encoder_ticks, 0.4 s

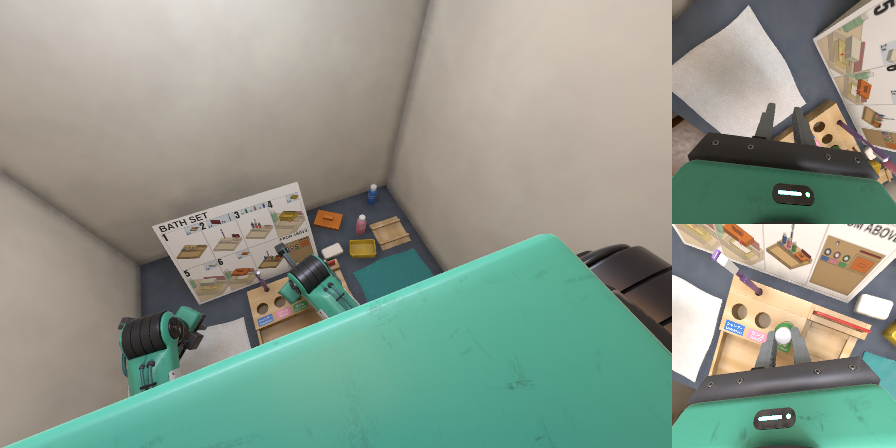R joints -11 -6 -26 109 -7 -79 -8, 417 -12 138, 32 19 -93, 52 -86 0, 22. L joints -17 4 -2 123 3 -93 50, 375 255 158, 21 0 -98, 70 -69 15, 26. Torso joints 930. Base. Head -21 57. Camera 116 -25 889, 51 -20 -84, -36 -93 0
1924,1977,1751,3286,1963,1144,1952,22,1850,2096,2028,3445,2082,987,2615,26,930,0,0,2048,1807,2696

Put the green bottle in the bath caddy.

1921,1980,1753,3270,1965,1163,1954,0,1850,2096,2028,3445,2082,987,2615,26,930,0,0,2048,1807,2696
